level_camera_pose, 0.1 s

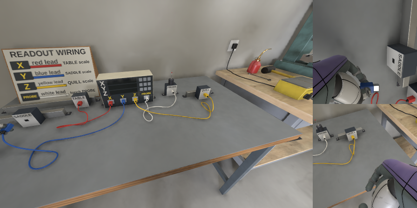R 335 129 175, -59 79 -14, 37 43 83, 15, tips 17 26 107, 17 68 108, 6 44 75, -10 40 66. L -529 281 268, 70 14 70, 17 -99 3, 0, tips 20 -54 120, 22 -77 127, 6 -40 64, -10 -38 59. Base. Camera 382, 0 58 82, 100 0 0
R584532294441579486537543583015t500500500i500500500m500500500r500500500 L368570317570514570517401503000t500500500i500500500m500500500r500500500 B500500500

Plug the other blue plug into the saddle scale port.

Rt500499500i500501500 L364575320564525573519403516000t503483490i500518498
